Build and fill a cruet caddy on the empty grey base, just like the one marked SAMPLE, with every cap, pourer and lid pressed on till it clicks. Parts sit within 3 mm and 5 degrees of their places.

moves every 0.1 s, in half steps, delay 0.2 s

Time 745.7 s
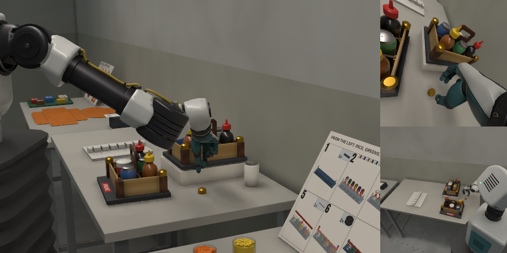C513 R505630644499600500520500598039t515520624i524573626m507574625r490540566l479539559e476572544

hold
R497498499
hold
hold
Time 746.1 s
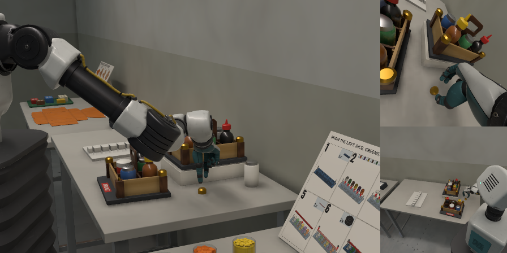C513 R505634643500600500520500598039t515520624i524573626m507574625r490540566l479539559e474575544

R497518499
R499540498
R497546499
R497536502
R497520499
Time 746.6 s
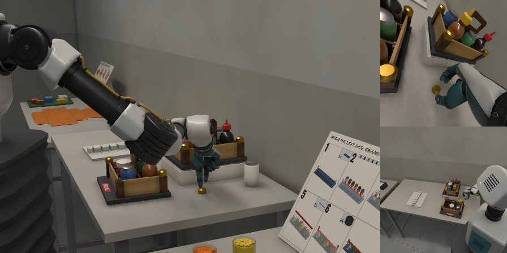C513 R505640643500600500520500598039t515520624i524573626m507574625r490540566l479539559e471580546

hold
R497498499
hold
Rt500504500i500494500m500495500
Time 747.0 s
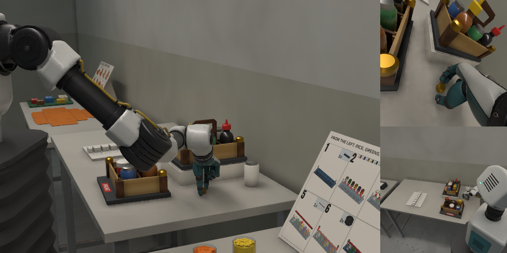C513 R505645643500600500520500598039t515520624i524573626m507574625r490540566l479539559e469581547

R498496501
Rt500504500i500494500m500495500
Rt500504500i500494500m500495500
Ri500494500m500495500
Rt500504500i500494500m500495500
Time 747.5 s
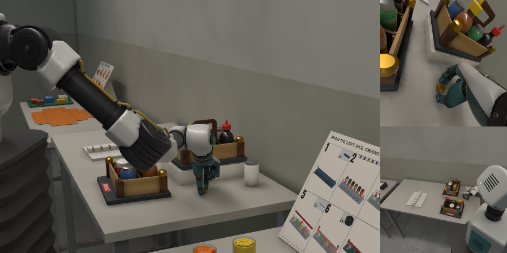C513 R505645643500600500520500598029t515524624i524567626m507568625r490540566l479539559e469582547

Rt500504500i499494500m500495500
Rt500499500i499499500m500495500
Rt500503499i499496499m500498499
Rt501511498i499494498m499497498r500500498l500501498
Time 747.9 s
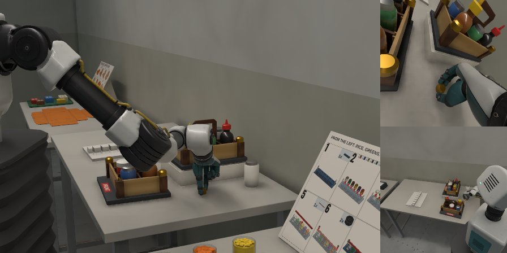C513 R505644643500600500520500598022t515526625i524562626m507563626r490540566l479539559e469582547

Rt501517496i499493497m499496497r500500497l501500497
Rt501513497i499494498m500496498l501500497
Rt501513497i499493498m500495498r500500497l501501497
Rt501512497r500500497l501500497
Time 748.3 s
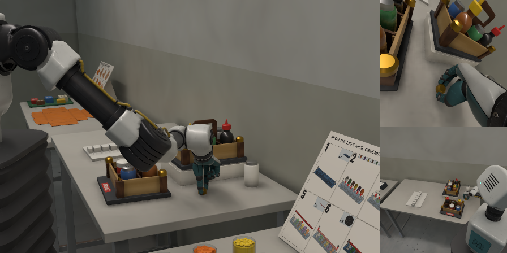C513 R505645643500600500520500598020t515527624i524561626m506562625r490540564l479539557e469582547

Ri499492498l500500498
Rr500500497l500500498
hold
R497494499r500501497l500501498
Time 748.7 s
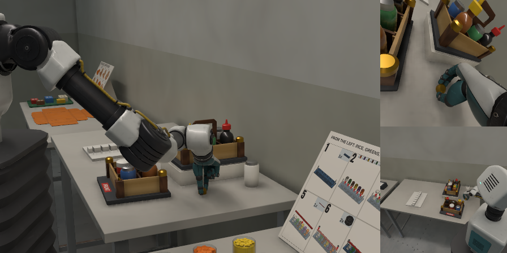C513 R505645643500600500520500598020t515527624i524561626m506562625r490540560l479539554e469582547

R497476499
R496452500500498500500
R483426503500490500500t502513497r500501499l500501499
R467406507500480500500m500494498
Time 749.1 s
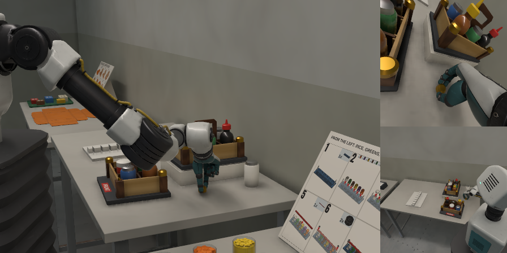C513 R504640643500600500519500598020t514527624i525561626m506562625r490541557l478540552e471579545

R441398511500468500500t502515496i498492497r500501499l500501499
R420402515498458501500t502516496i498491497m500493498r500501499
R406410517498448501500t502517496i498490497
R401416515500444500500t502517495r499501499
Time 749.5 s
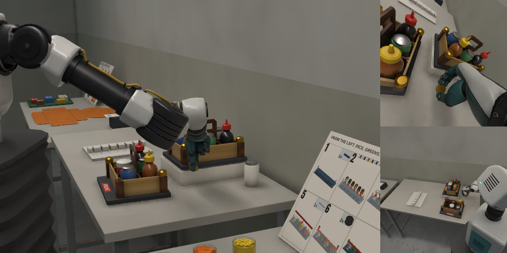C513 R494620646500600500497500600020t515527624i524560626m507562625r490542556l478541551e482564543

R396424507500438500500
R390434494499434503500
R387448472499428503500
R389466452500426500500
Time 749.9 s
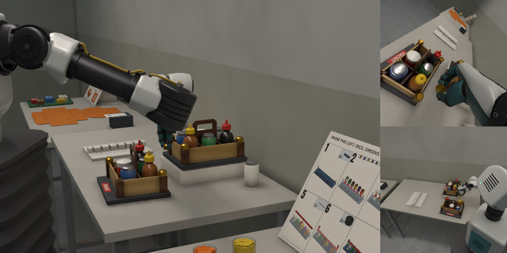C513 R472605647501600500455500589019t515527624i525561626m507562626r490543556l478542551e485557546

R394490437500428500500
R400514428499430503500
R417548436499440503500
R438576454499456503500
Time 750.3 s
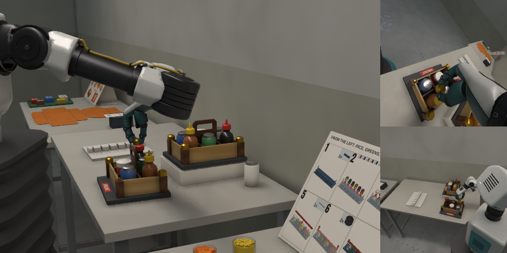C513 R450603634501600500416501554019t515527624i525561626m507562626r490543556l478542551e487553545

R464582478498476501500
R487570494
R496540500
hold
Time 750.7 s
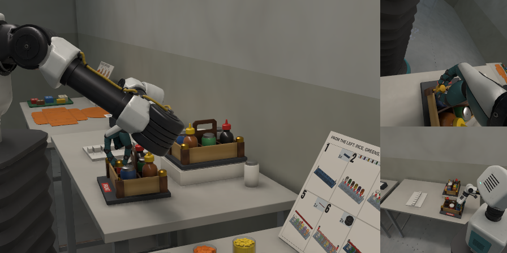C513 R442619628500600500407500536019t515527624i525561626m507562626r490543556l478542551e474576543

hold
hold
R497508502
R495520503
R495520503
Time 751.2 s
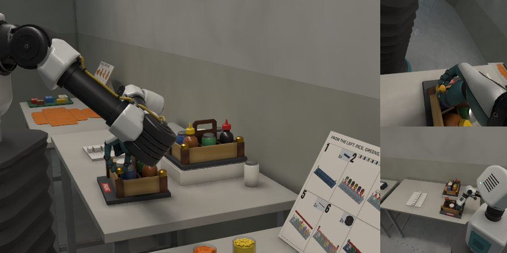C513 R442621628500600500407500536019t515527624i525561626m507562626r490543556l478542551e472578543

R496514500
R498510501
R498506501
R498502501
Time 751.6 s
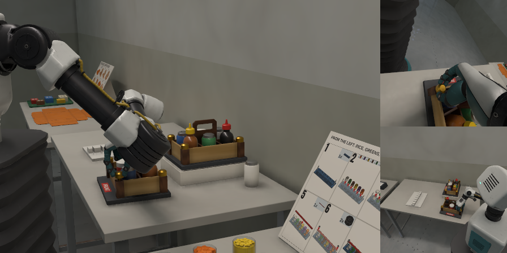C513 R441625628500600500407500536019t515527624i525561626m507562626r490543556l478542551e468582543

hold
R500500500
Rt503516496m499492497
Rt502512497i498492497m499494497
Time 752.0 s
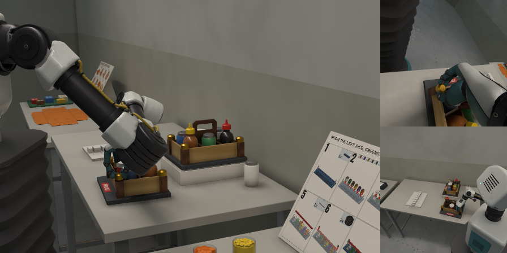C513 R441626628500600500407500536019t515528624i525561626m507563626r490543556l478542551e467583543

R498502501500500500500t501504499i499497499m500498499
Rt499499500i500501500m501501500
R498496501t499497500i500503500m501503500
R500490500t500495500i500505500m500505500
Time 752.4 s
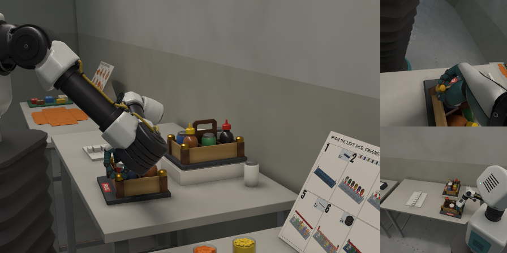C513 R441626628500600500407500536021t515527624i525562626m506563625r490543556l478542551e467583543

R500482500t500493500i500510499m500508500r500500503l501499504
R498478501t500498500i499508499m499506500r500499504l500499503
R498480501t500501500i499504499m500502500r500498507l501498506
R498486501i499500500r500500504l500499503
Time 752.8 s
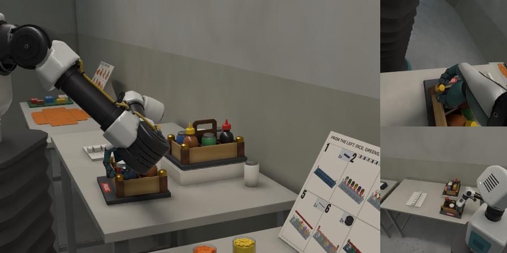C513 R442624628500600500407500536034t515521624i525569626m507570626r490542558l478541553e470580543

R498492501m500499500r500501504l500500503
Ri500499500r500500502l500500502
Rr500500502
hold
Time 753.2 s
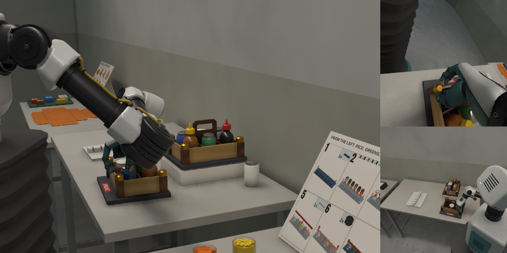C513 R442622628500600500407500536033t515523624i524571625m507570625r490542563l478540557e471579543

Rt500505500i500495500m500494500r500499502l501499501
hold
Rt500505500m500494500l501500501
Rt500504500i500495500m500494500
Rt500504500i500495500m500494500
